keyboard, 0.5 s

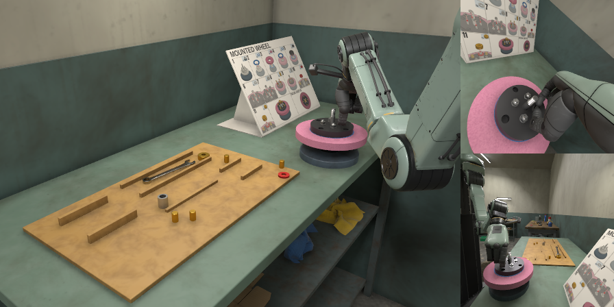R 319 390 1081, 0 100 2, 36 -2 93, 0, tips 22 43 129, 24 68 132, 8 54 76, -14 51 68. Base. Camera 493, 0 41 91, 100 0 0

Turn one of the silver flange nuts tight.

> s1 e16
